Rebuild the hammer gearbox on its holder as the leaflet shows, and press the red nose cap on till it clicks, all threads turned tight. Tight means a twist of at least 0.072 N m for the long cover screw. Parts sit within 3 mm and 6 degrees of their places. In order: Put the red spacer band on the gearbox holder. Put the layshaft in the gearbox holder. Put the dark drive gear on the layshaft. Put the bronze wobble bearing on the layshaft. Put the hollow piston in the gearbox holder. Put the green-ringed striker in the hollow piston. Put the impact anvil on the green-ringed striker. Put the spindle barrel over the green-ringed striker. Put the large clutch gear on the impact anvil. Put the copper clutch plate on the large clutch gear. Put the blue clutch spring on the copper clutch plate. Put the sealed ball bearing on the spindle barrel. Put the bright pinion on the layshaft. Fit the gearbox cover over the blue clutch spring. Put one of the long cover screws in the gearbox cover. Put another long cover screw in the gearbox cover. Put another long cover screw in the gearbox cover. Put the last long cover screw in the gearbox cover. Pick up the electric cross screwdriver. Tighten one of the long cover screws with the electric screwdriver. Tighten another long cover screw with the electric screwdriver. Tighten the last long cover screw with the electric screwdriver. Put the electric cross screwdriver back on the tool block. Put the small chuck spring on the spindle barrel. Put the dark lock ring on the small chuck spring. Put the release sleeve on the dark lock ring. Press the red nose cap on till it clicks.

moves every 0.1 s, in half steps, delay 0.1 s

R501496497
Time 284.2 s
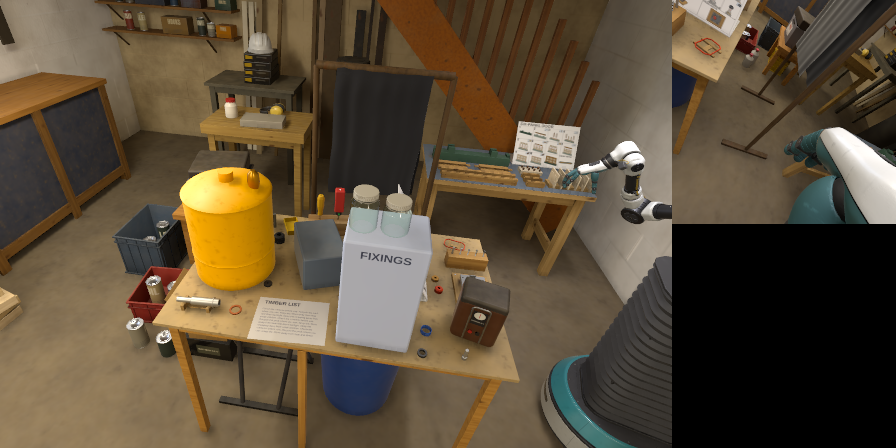C535 R784692612500600500410500543096t515488623i521606624m504606625r487607622l472604602e851709597

R499504491500494500500
R498516480500486500500
R499532470500476500500
R498542462500470500500
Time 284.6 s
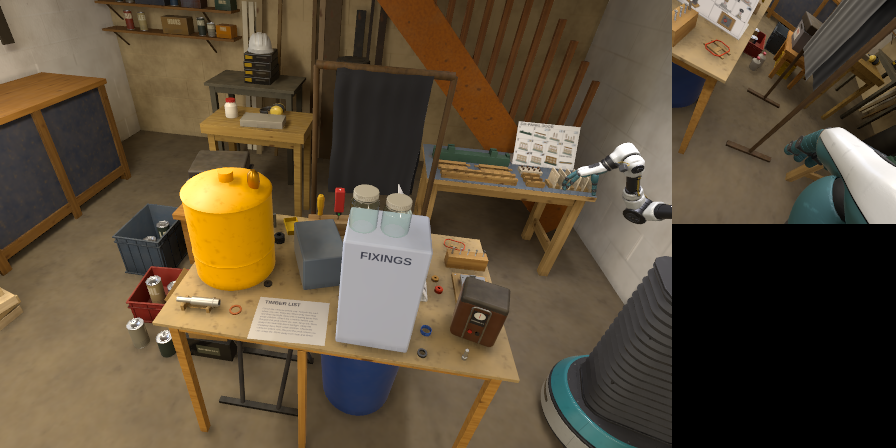C535 R784695610500600500407500537096t515488623i521606624m504606625r487607622l472604602e854709597

R499548456500464500500
R498552454501462502500
R498552454499462503500
R497552455498462501500
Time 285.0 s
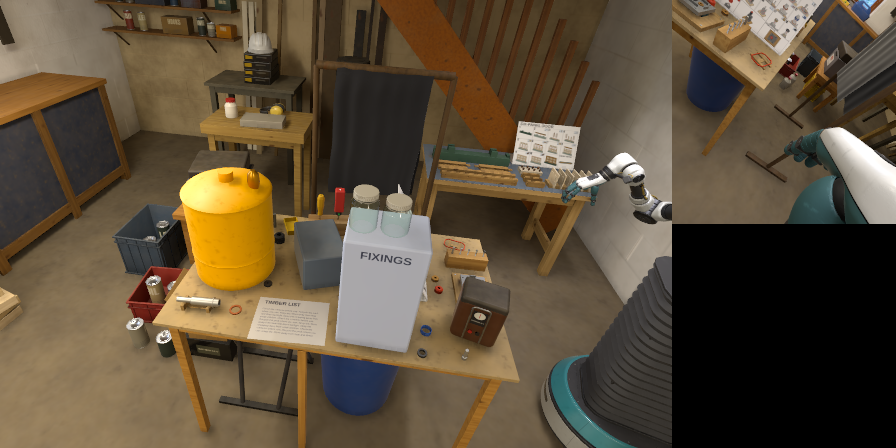C535 R784706602500600501401500512096t515488623i521606624m504606625r487607622l472604602e867710598

R495544461500468500500
R495534468500474500500
R498520478500484500500
hold
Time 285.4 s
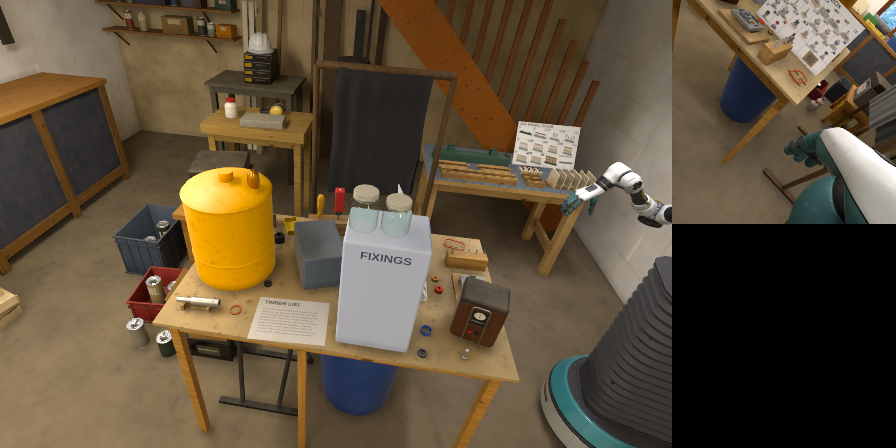C535 R783715595500600500400500490096t515488623i521606624m504606625r487607622l472604602e872713596

R500498496
hold
hold
hold
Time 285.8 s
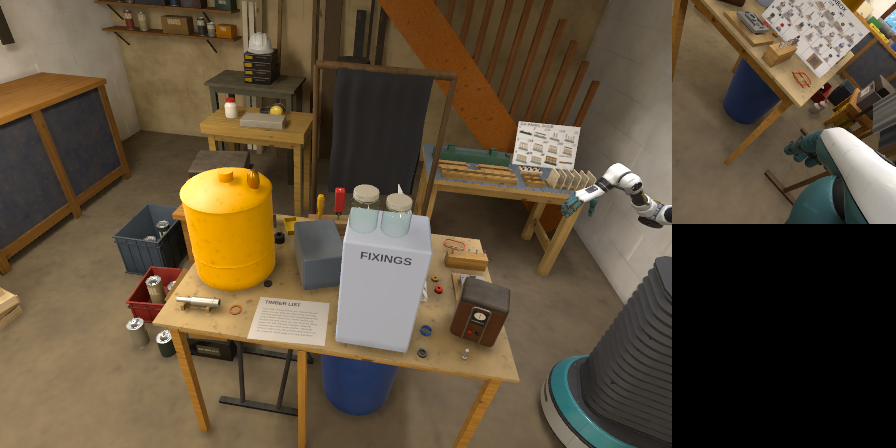C535 R783716594500600500401500490096t515488623i521606624m504606625r487607622l472604602e872713595

hold
hold
R499494494
hold
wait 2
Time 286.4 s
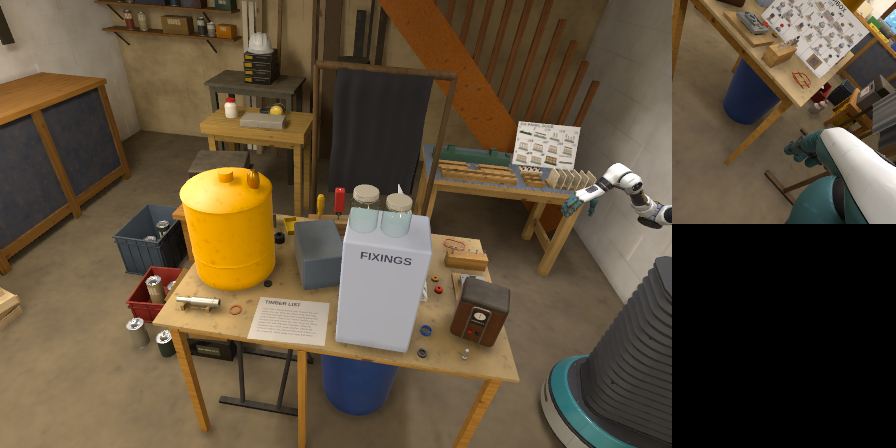C535 R783715594500600500401500490096t515488623i521606624m504606625r487607622l472604602e871714595

hold
Ri501500500r500494501l500499500
Ri502500500m501500500r500467498l502482507
Rm502500500r502439474l505451500
Ri502500500r502446453l507438474
Rr504471452l505458454
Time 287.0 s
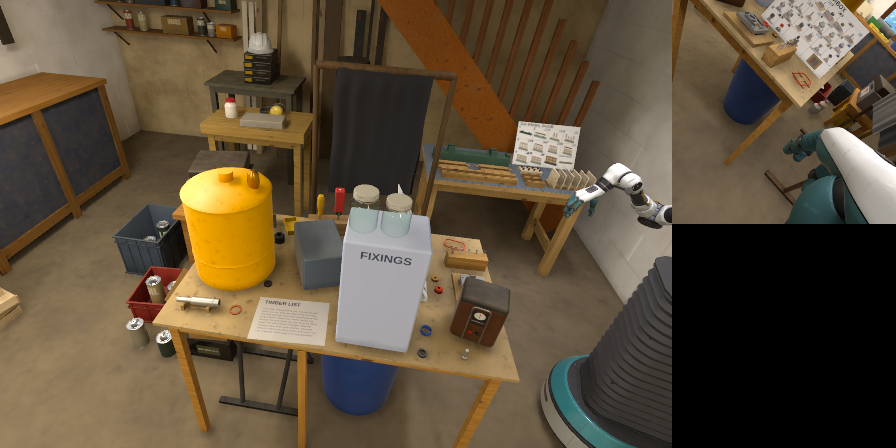C535 R783715594500600500401500490096t515488623i523606624m505606625r486555608l474567608e871714595

Rr502495473
Rr500499489l501500481
Rr500500495l501500493
R499492498
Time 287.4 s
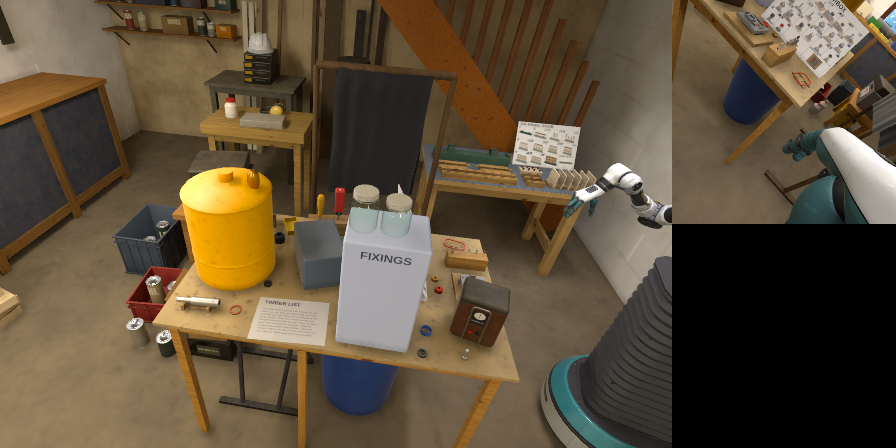C535 R783715594500600500401500490096t515488623i524605624m506606625r490540568l479539562e871714595

R499482498e505482501
R501468497e502472496
R500452496501500502500e498462492
R500444496e493460492
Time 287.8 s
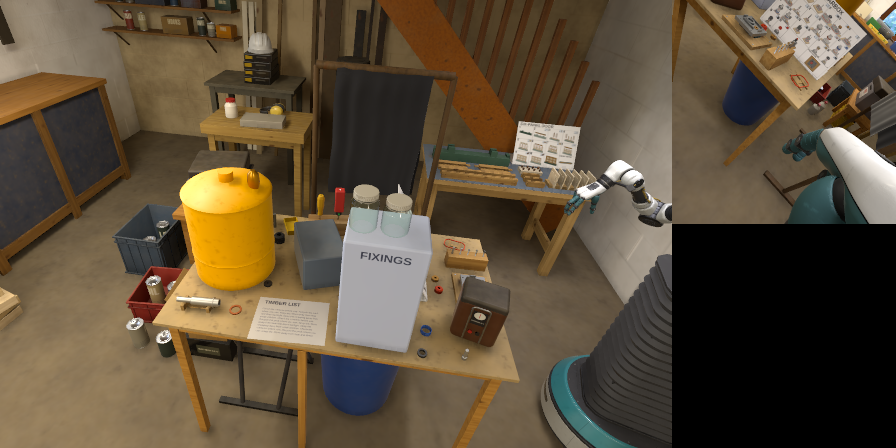C535 R783711594500600500401500490096t515488623i524605624m506606625r490540566l479539560e871711595

R498442497e491458493
R499450498e493460492
R499456498e498462492
R501458497e498462492
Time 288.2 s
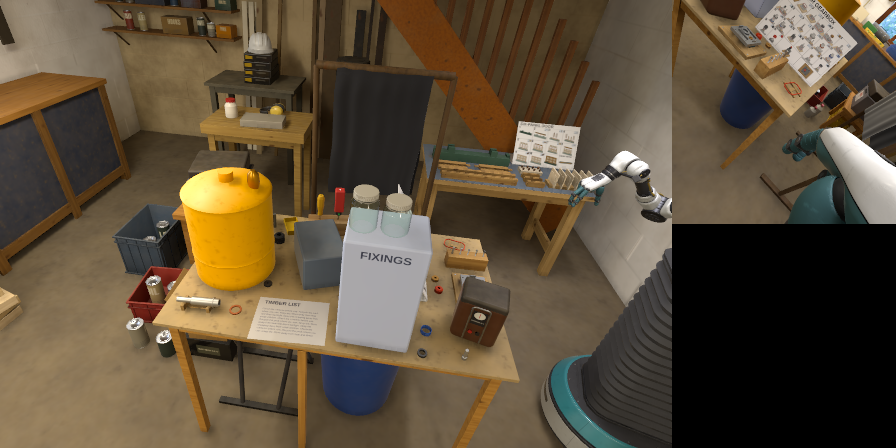C535 R783700594499600500401499489096t515488623i524605624m506606625r490540566l479539560e868704593

R500458496e499462494
R500460496e499462494
R498460497e499462494
R499458498e500460496
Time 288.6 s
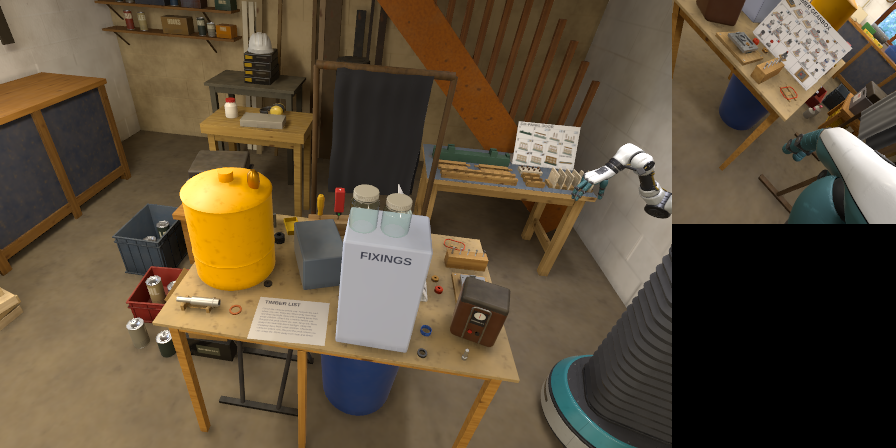C535 R783692594499600500401499490096t515488623i524605624m506606625r490540566l479539560e867697591

R499460498e502460496
R498468497e506464494
R498478497e508470493
hold
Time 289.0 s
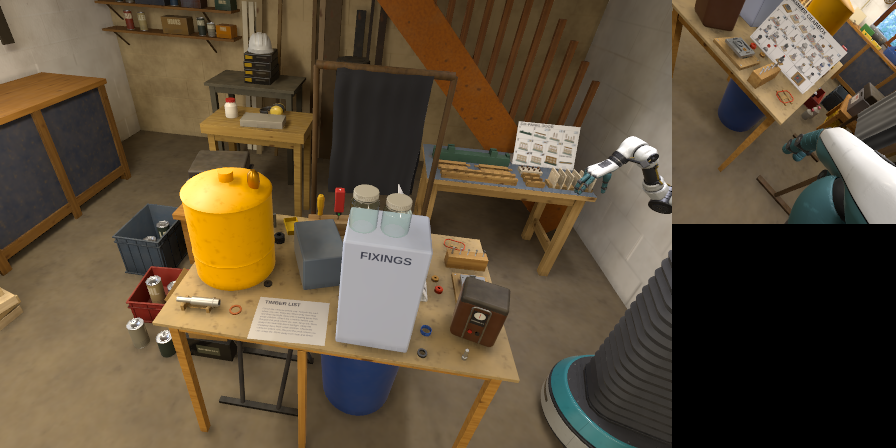C535 R783685594499600500401499490096t515488623i524605624m506606625r490540566l479539560e866689589

hold
R501500497499500498500
hold
hold
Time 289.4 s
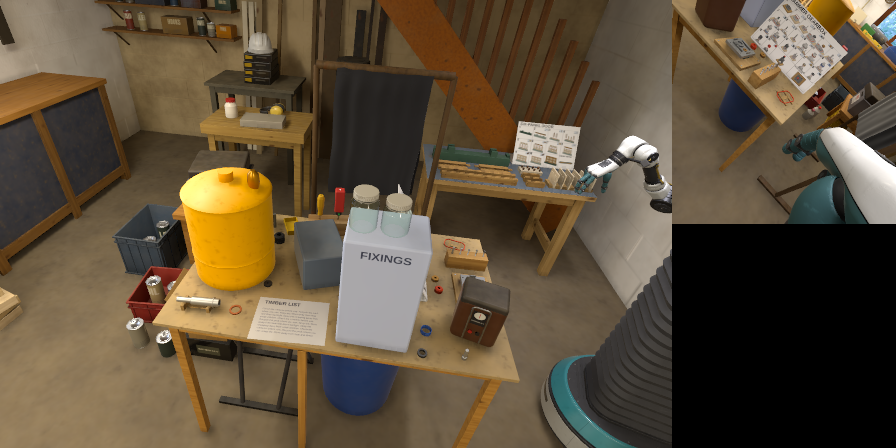C535 R783685594500600500401500489096t515488623i524605624m506606625r490540566l479539560e866688588

R498494497
B501499504
B503498511
B506496520
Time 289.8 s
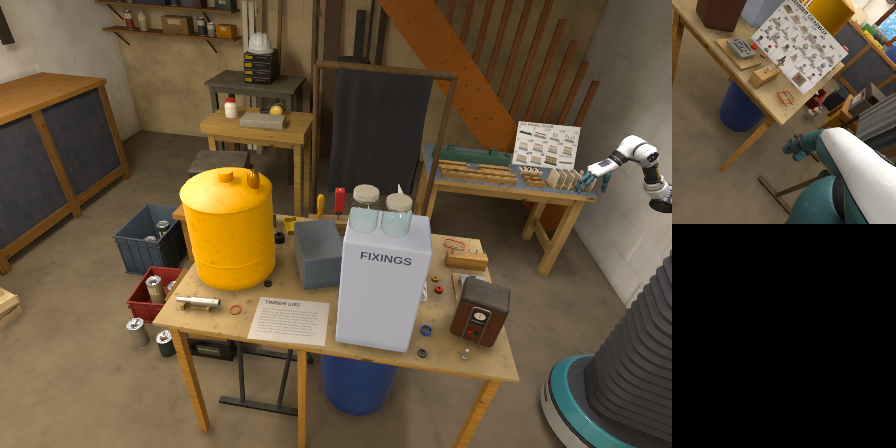C535 R782684593500600500401500489096t515488623i524605624m506606625r490540566l479539560e865688588

B509494530
B512493539
B514492547
B516490554
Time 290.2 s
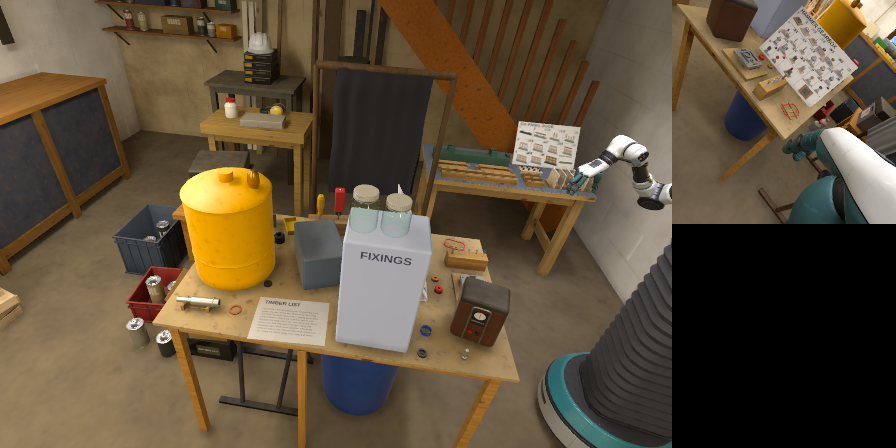C535 R769684590500600500402500479096t515488623i524605624m506606625r490540566l479539560e854688593

B519489562
B521488568
B522487574
B523486578
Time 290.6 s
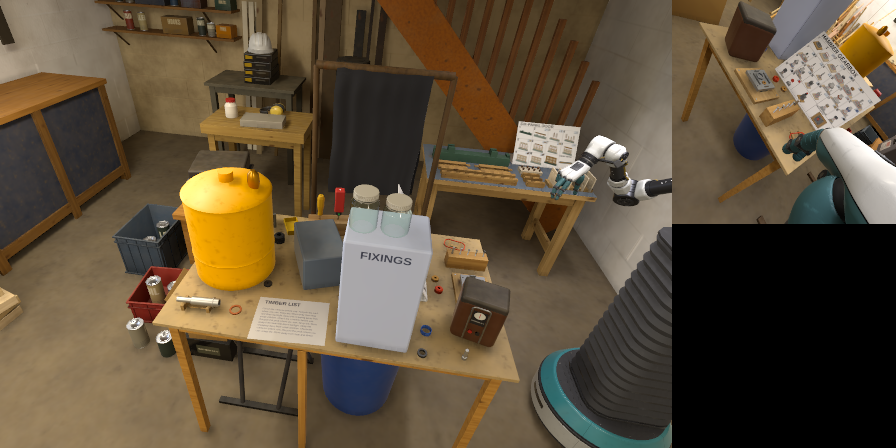C535 R745684580500600500408500461096t515488623i524605624m506606625r490540566l479539560e829688599

B524486580
B525486581
B525486582
B525486582
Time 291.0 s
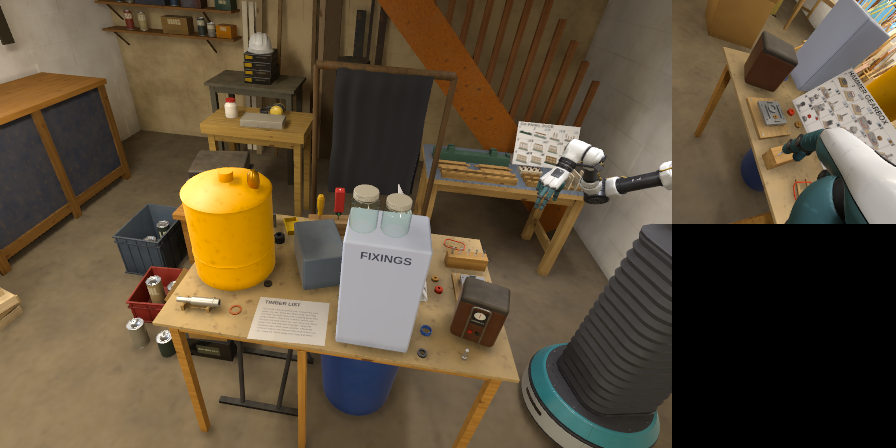C535 R717684562500600500420500440096t515488623i524605624m506606625r490540566l479539560e796688599

B524486579
B524486577
B522487574
B521488570
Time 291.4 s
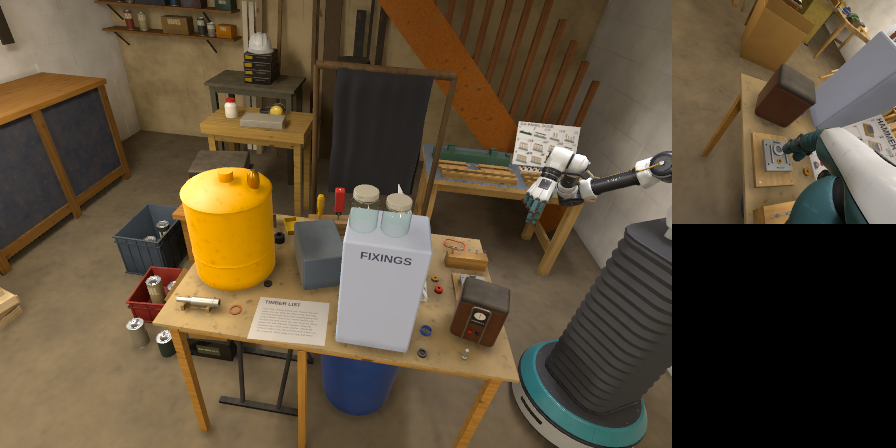C535 R695684537500600500436500423096t515488623i524605624m506606625r490540566l479539560e762688592

B519489563
B517490555
B514492548
B512493541
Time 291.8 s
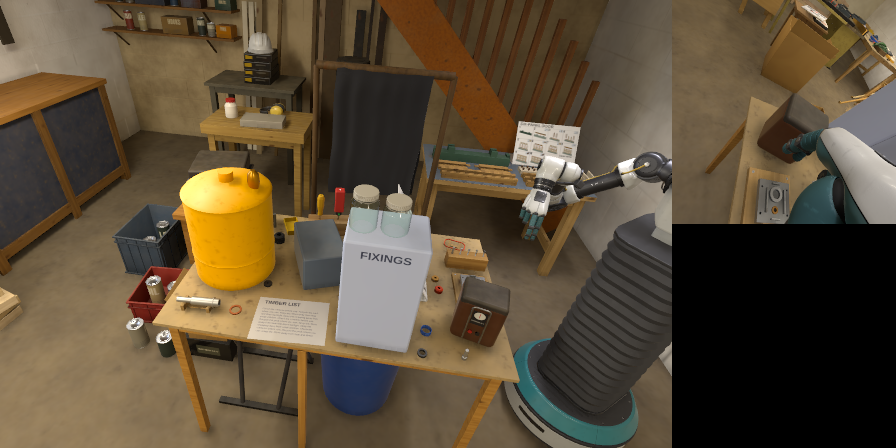C535 R683684515500600500451500413096t515488623i524605624m506606625r490540566l479539560e737688581

B509494532
B506496522
B504497513
hold
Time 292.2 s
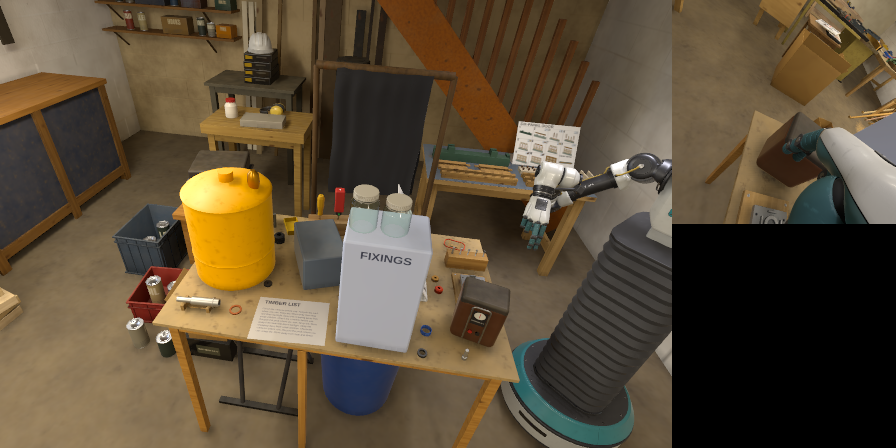C535 R679684504500600500459500409096t515488623i524605624m506606625r490540566l479539560e726688573

hold
hold
hold
hold
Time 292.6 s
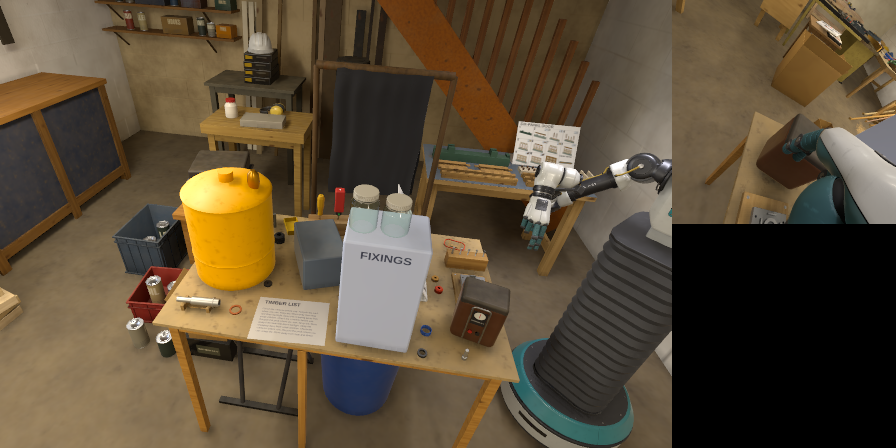C535 R679684504500600500459500409096t515488623i524605624m506606625r490540566l479539560e725688573

R488494512t500503501i500496501m500496500
R472492528t500512501i500492501m500488500
R454504551m500488500
R439520569t500505500i500495500m500495500
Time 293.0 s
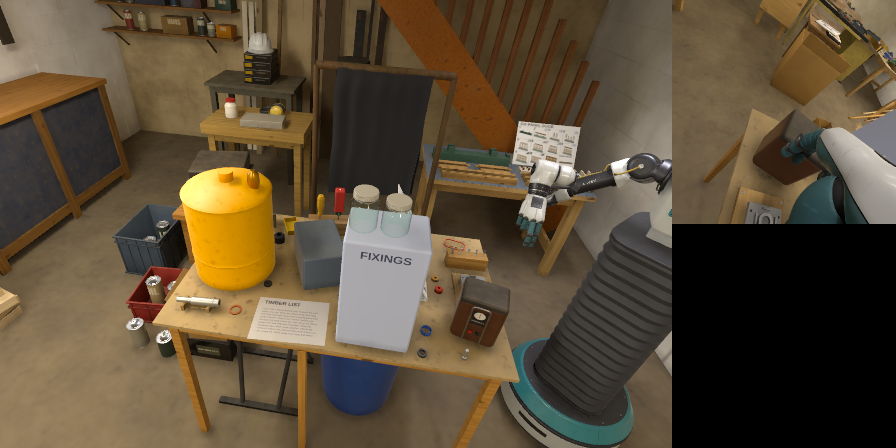C535 R674684508500600500460500409088t515496625i524599626m506598625r490540566l479539560e724684578

R429528577t500502500i500495500m500497500
R428528578t500507501m500496500r500500499
R428530578t500502500i500498500m500498500r500500499
R432532578r499500500
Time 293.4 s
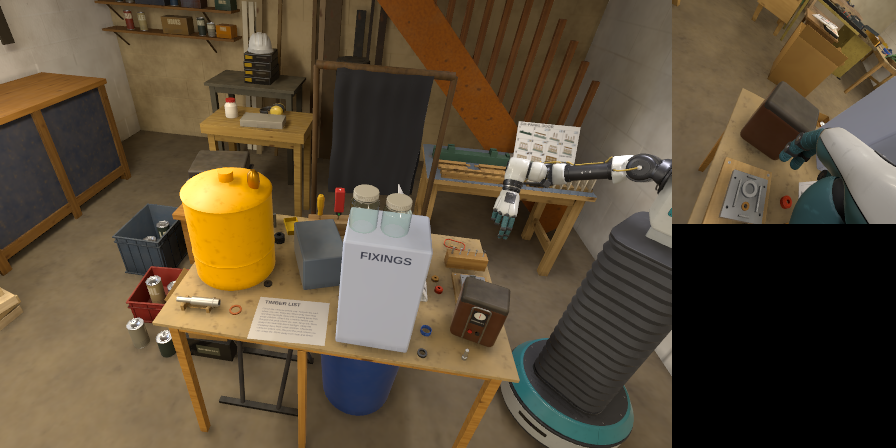C535 R659690524501600500460500409076t515502625i524593625m506592625r490540566l479539560e725669594

R440542580r500500501
R452550580
R468560582
R482566583
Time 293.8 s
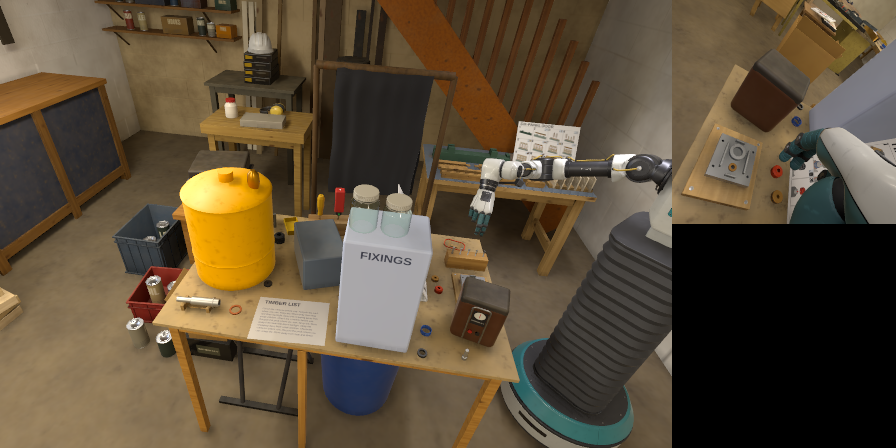C535 R647700541501600499460500409078t515500624i524593625m506593625r490540566l479539560e725664598

R497574581
R507578578
R512578574
R514578573
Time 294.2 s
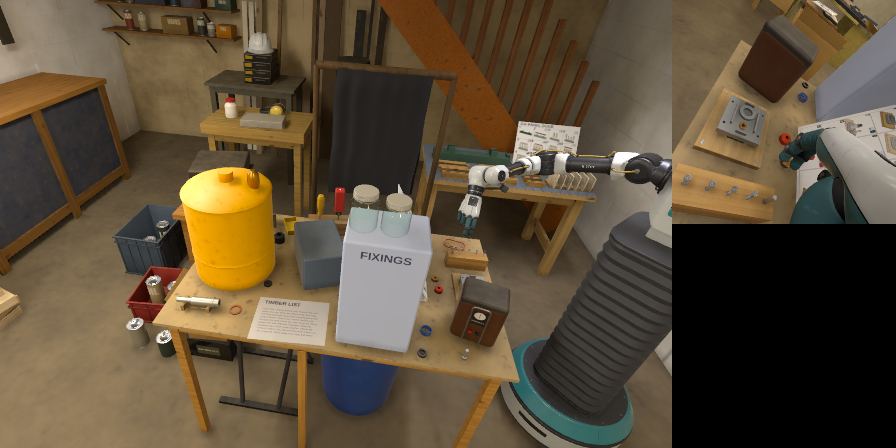C535 R646716558500600500459500409078t515500624i524593625m506593625r490540566l479539560e729659604

R515580572
R514580571
R514582573
R514578571
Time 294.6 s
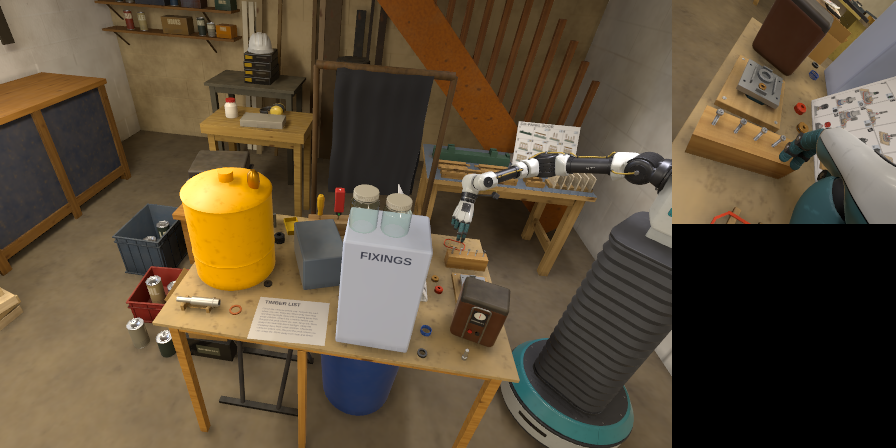C535 R648734574500600499459500409078t515500624i524593625m506593625r490540566l479539560e732662605

R511568554
R510552532
R506528510
hold
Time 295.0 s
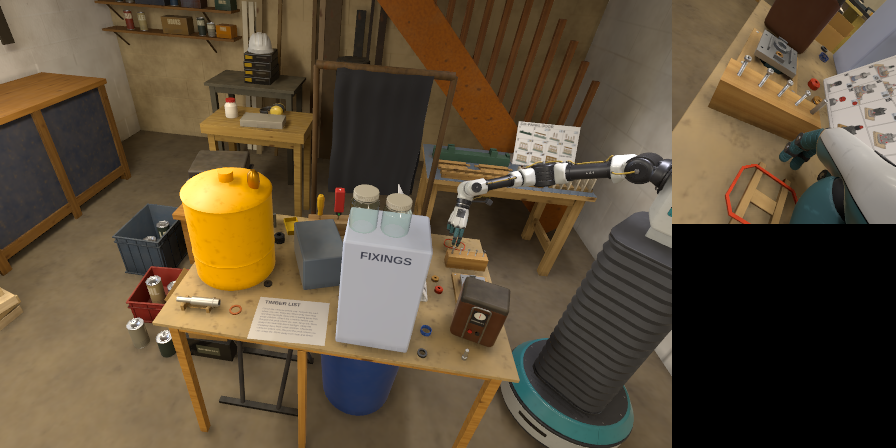C535 R650748584500600499459499409078t515500624i524593625m506593625r490540566l479539560e732671600

hold
hold
hold
R501508497501502502500
R499522494
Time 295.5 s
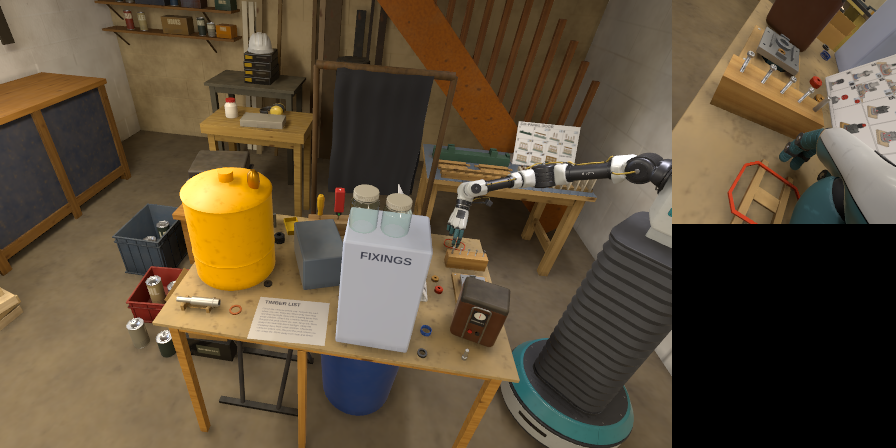C535 R650748584500600500460500409078t515500624i524593625m506593625r490540566l479539560e732672599

R500530493
R501526495
R503514498
hold
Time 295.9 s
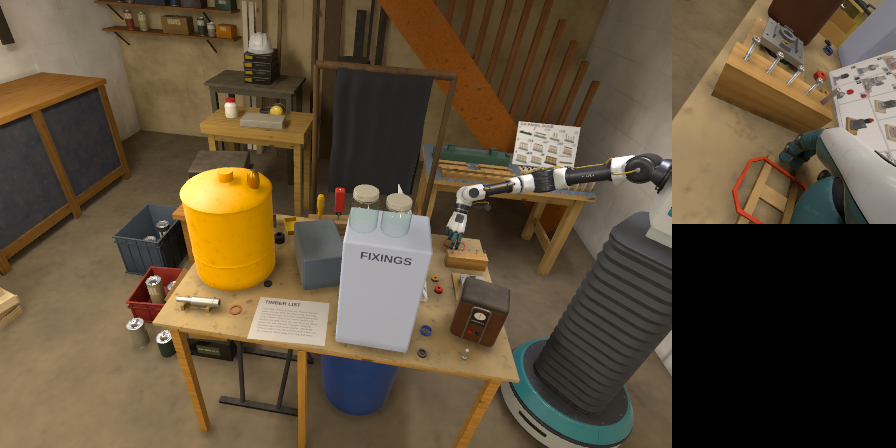C535 R649754583500600500459500409078t515500624i524593625m506593625r490540566l479539560e730676595

hold
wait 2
Rt500505500i500495500m500495500
hold
Rt500505500i500495500m500495500
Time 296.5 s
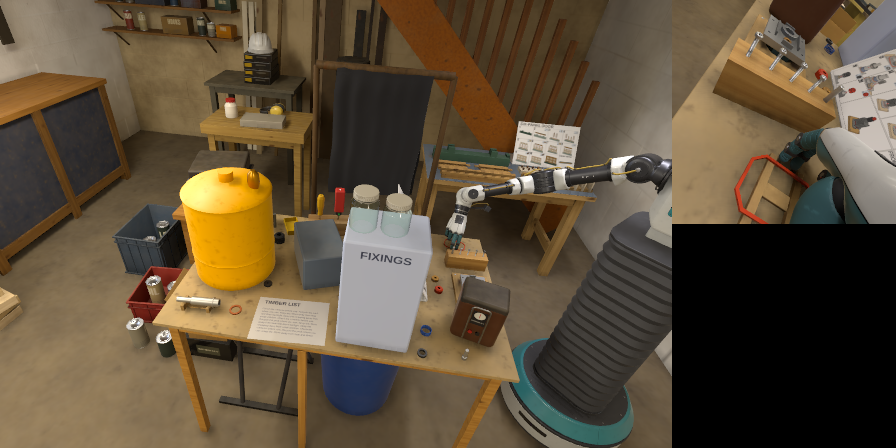C535 R649755583500600500459500409076t515501624i524592625m506592625r490540566l479539560e730677594

Rt500505500i500495500m501495500
Rt500505500i500495500m501495500
Rt500505500i500495500m500495500
Rt499500500i500495500m499500500
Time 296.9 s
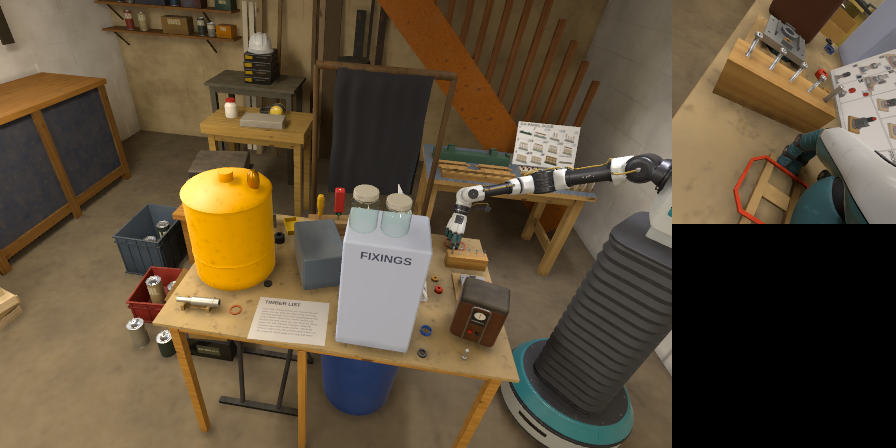C535 R649755583500600500459500409063t515507624i524585625m507585625r490540566l479539560e730677594

Rt500505500i500498500m500498500r500500499
Rt500512500i499497500m500496499r500500497l500501498
Rt501517499i499495500m500493499l501500497
R503494498i499494500r500500497l501500497
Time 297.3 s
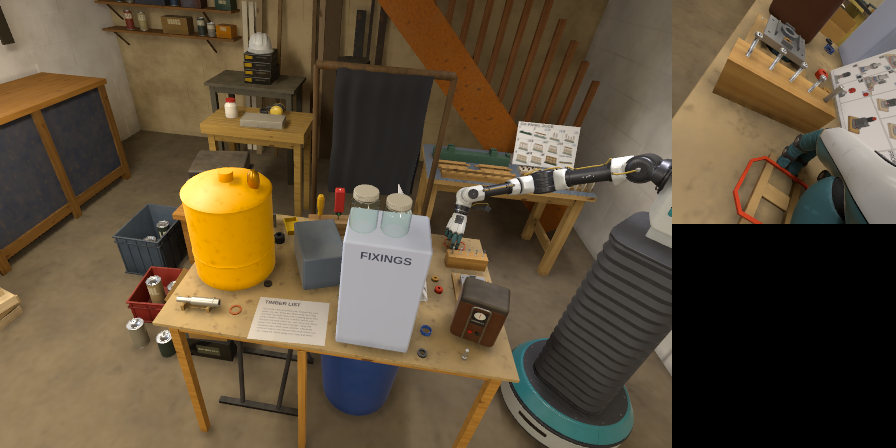C535 R649755583500600500459500409061t515508624i524584625m506584625r490540565l479539559e730677594

R502484499i500492500m500492499r500500497l501500497
R502476499r500500497
R503472498r500500497l500500498
R503474498i499492499r500500497l500500498
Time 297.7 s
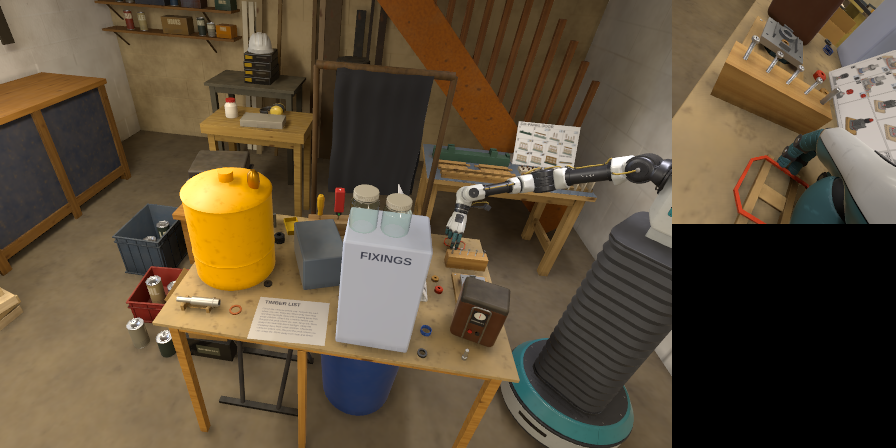C535 R649753583500600500459500409060t515509624i524584626m506584625r490540561l479539555e731675596

R503482498
R503490498t501515499r500501498l500501498
hold
hold
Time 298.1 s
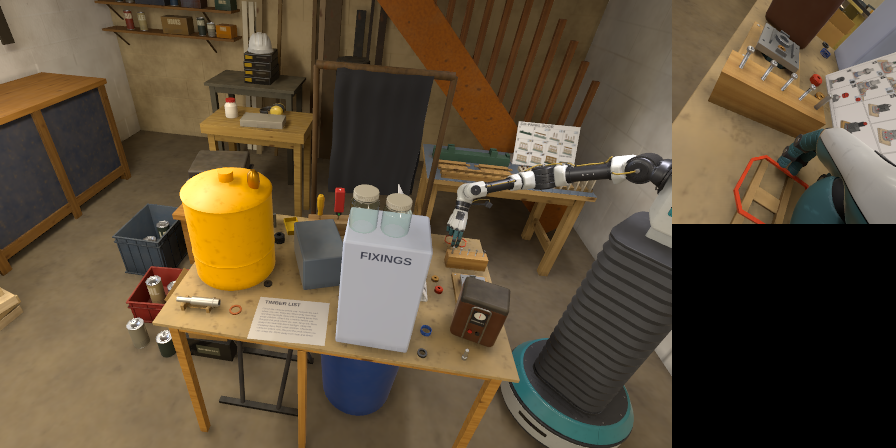C535 R649750583499600500459500409060t515509624i523584625m506584625r490540559l479540553e731673598

R486480485499500503500r499501498l500501499
R468462470500498507500
R450444455501496509500
R441434449500494512500r500502499l500501499
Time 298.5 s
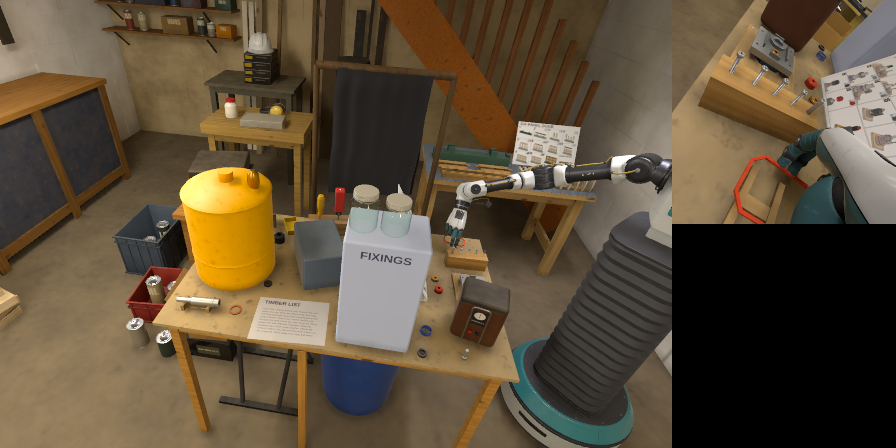C535 R646746581497600500459498409060t515509624i523584625m506584625r490541557l478541551e730673597

R438424446501494513500
R439420448502496515500
R443416450501498513500
R447418450501500513500
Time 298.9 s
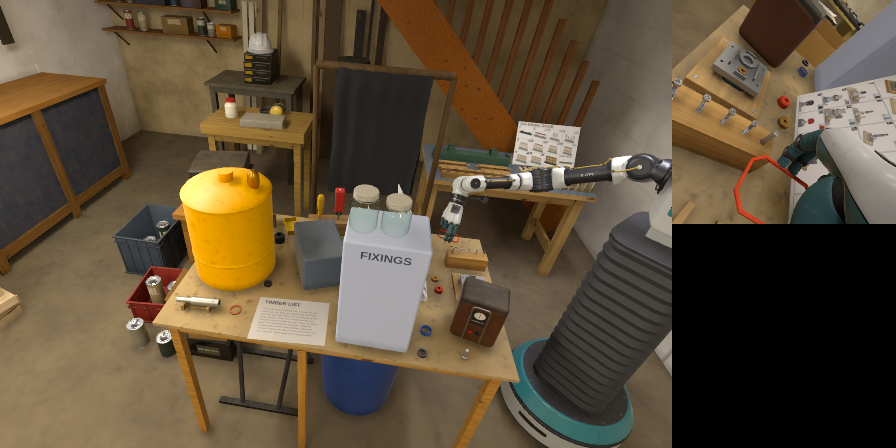C535 R632732570489599500463496407060t515509624i523584625m506584625r490543556l478542551e723673590

R458440441505510504500
R473468432509520495500
R491500431511526487500
R504522437511530484500
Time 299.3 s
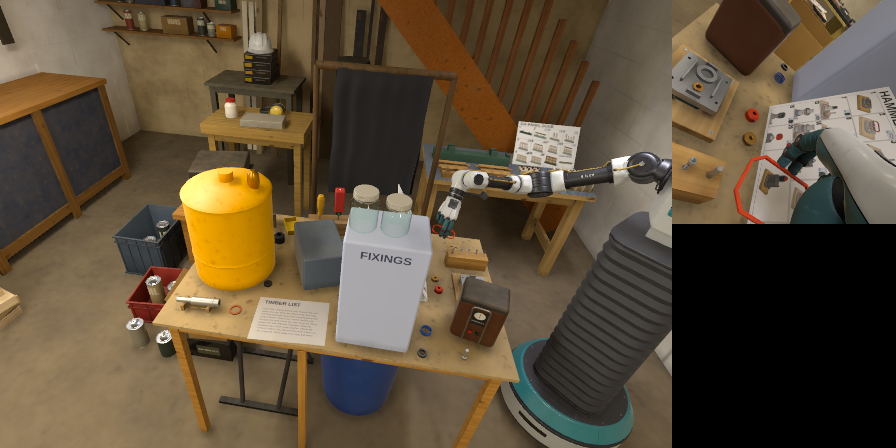C535 R623720559486599504457497410060t515509624i523584625m506584625r490543556l478542551e718674580

R514532441511534487500
R515528442510536489500
R517524443508538490500
R518522445506538494500
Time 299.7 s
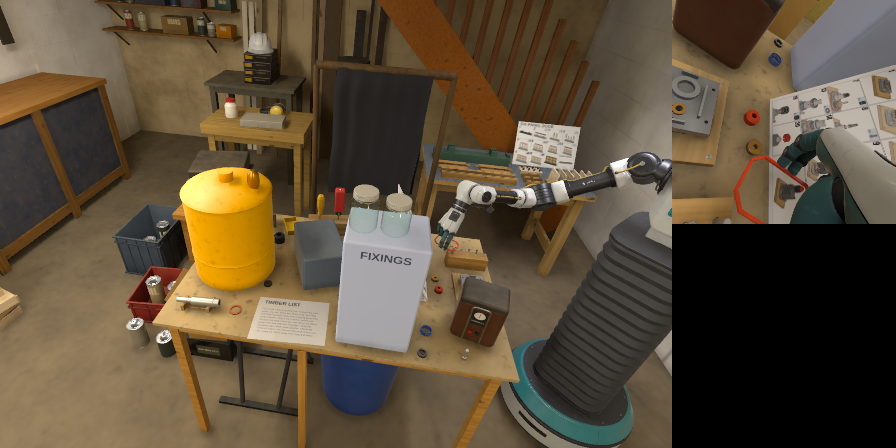C535 R625726546498599513438509422060t515509624i523584625m506584625r490543556l478542551e718683569

R521524446504538495500
R525526448505538497500
R528524449503538498500
R529522450501538502500
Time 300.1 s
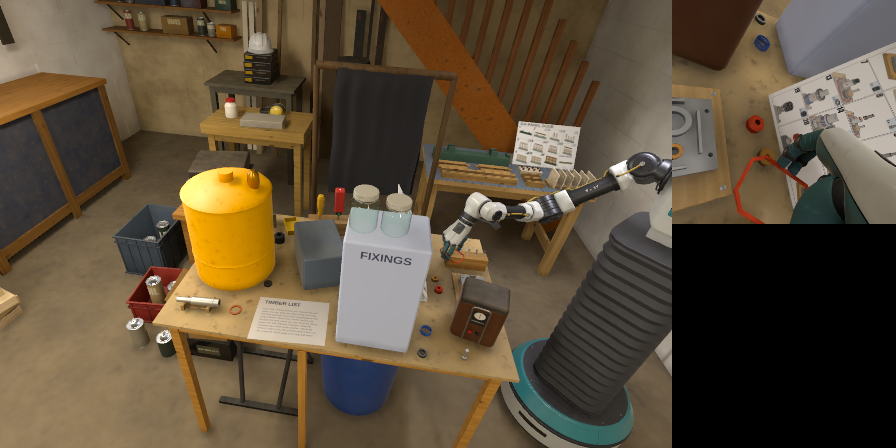C535 R629732535507599516419515443060t515509624i523584625m506584625r490543556l478542551e722690559

R528518453499538503500
R528514453498538504500
R527508456497538507500
R527506456496538509500
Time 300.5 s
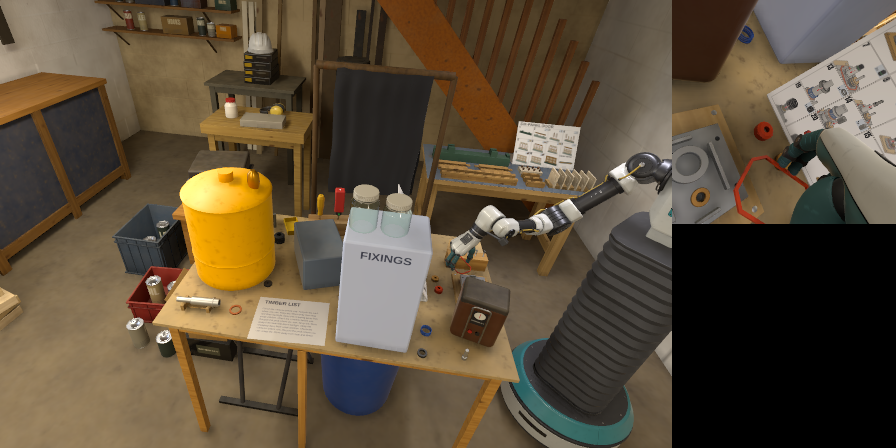C535 R634736525509599513406513467060t515509624i523584625m506584625r490543556l478542551e728698550

R528502458494536510500
R529500459493536509500
R530496461493536511500
R530498464491534512500
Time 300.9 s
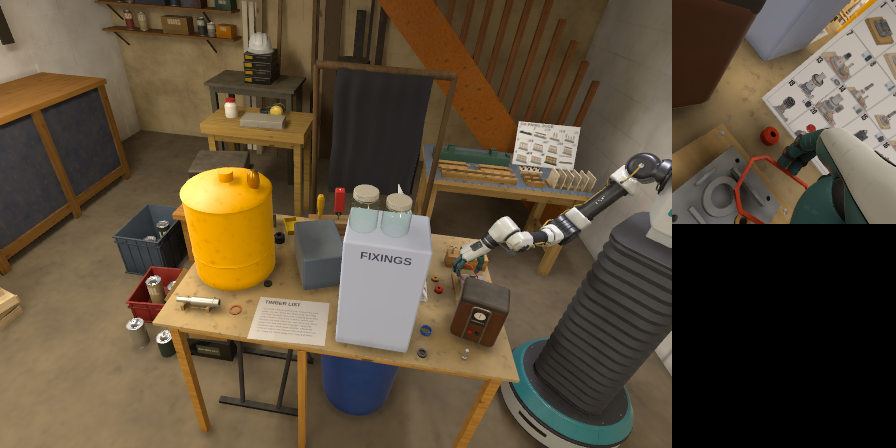C535 R640738516506600507400506493060t515509624i523584625m506584625r490543556l478542551e735703542

R534510475492528510500
R536520486493522504500
R526518494
R511504498500504500500
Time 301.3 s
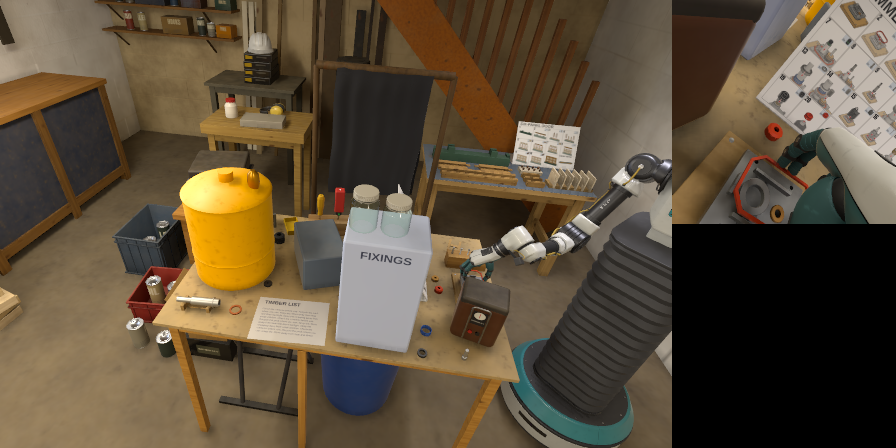C535 R646740511500600501401500514060t515509624i523584625m506584625r490543556l478542551e743708538

hold
Rt502515499i500493500m499492499
hold
R501500497
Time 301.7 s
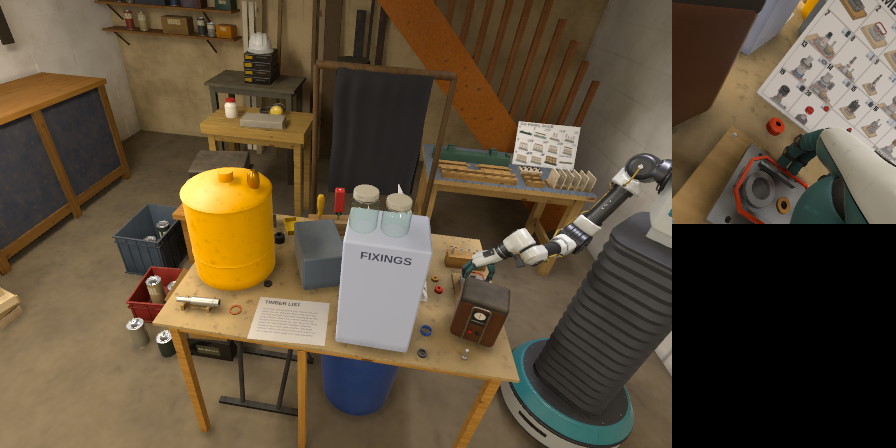C535 R647741511500600501401500516060t515509624i524584625m506584625r490543556l478542551e744708537

R498504497502500499500
R495506496
R496504498
R502504499
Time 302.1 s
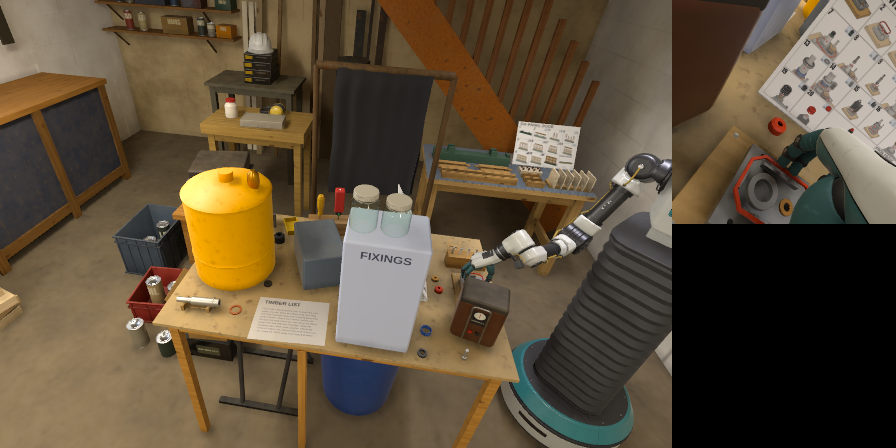C535 R646742510501600501401501516060t516509625i524584625m506583625r490543556l478542551e743708536

R503502501
hold
R502500499
R502500499t499515499m500493499
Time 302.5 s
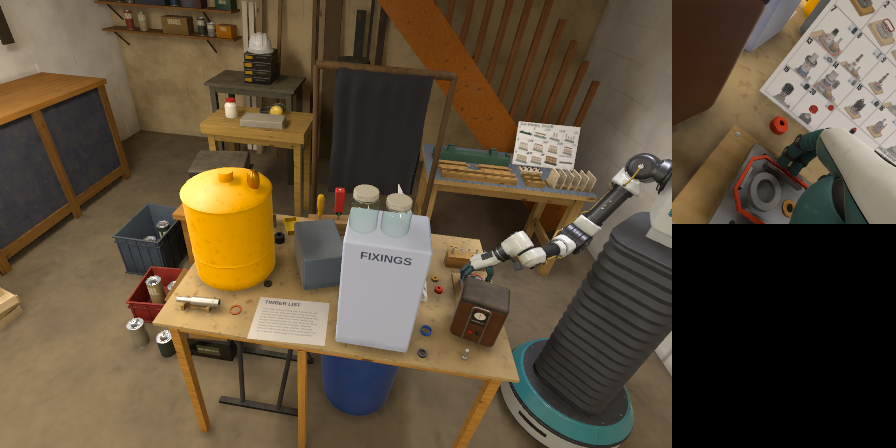C535 R646744510501600501401501516060t516509625i524584625m506583625r490543556l478542551e744708536

R502500499
R503502501
hold
hold
